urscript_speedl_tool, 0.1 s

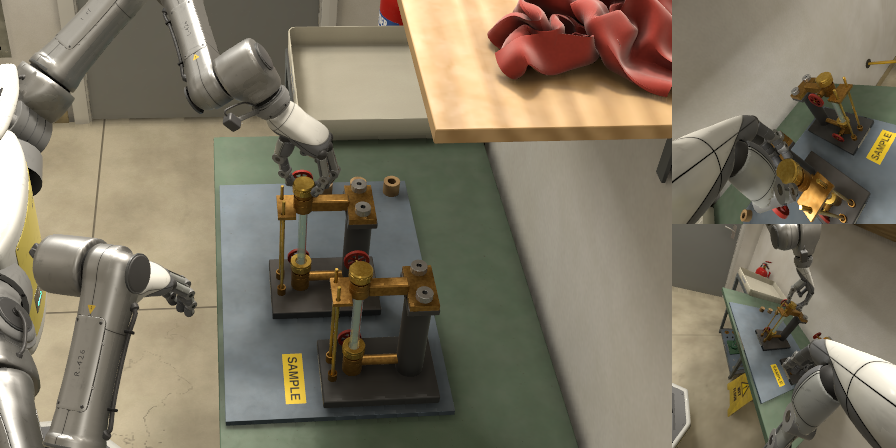R -220 1174 1030, 0 100 0, 70 0 71, 104, tips 9 -10 133, 25 112 135, 7 113 135, -11 113 131. L 5 1189 1370, -1 100 4, -97 -2 25, 30, tips 15 -27 134, 26 -74 135, 7 -74 136, -11 -46 60. Base. Camera 1472, 3 68 73, 100 -5 0

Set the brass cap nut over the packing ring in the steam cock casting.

speedl(in_tool([0.000, 0.000, 0.000, 0.00, 0.00, 0.00]), a=5) # right
rq_move(0) # right
set_thumb([0.000, 0.000, 0.000]) # right
set_index([0.000, 0.000, 0.000]) # right
set_middle([0.000, 0.000, 0.000]) # right
set_ring([0.000, 0.000, 0.000]) # right
speedl(in_tool([-0.007, 0.001, 0.002, 0.07, -0.04, 1.94]), a=5) # left
rq_move(217) # left
set_thumb([0.000, 0.000, 0.000]) # left
set_index([0.000, 0.000, 0.000]) # left
set_middle([0.000, 0.000, 0.000]) # left
set_ring([0.000, 0.000, 0.000]) # left
set_base([0.000, 0.000, 0.00])
